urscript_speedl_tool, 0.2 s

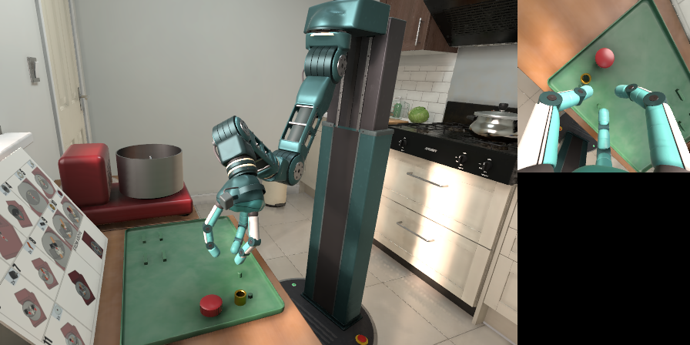R -42 346 537, -17 96 -20, -69 3 72, 40, tips 0 -28 153, 24 14 153, -25 14 153. Base. Camera 445, 1 31 95, 100 -4 0

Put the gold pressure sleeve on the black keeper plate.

speedl(in_tool([-0.007, -0.118, 0.091, 0.14, -0.23, -0.35]), a=5)
rq_move(187)
set_thumb([0.000, 0.000, 0.000])
set_index([0.000, 0.000, 0.000])
set_middle([0.000, 0.000, 0.000])
set_base([0.000, 0.000, 0.00])
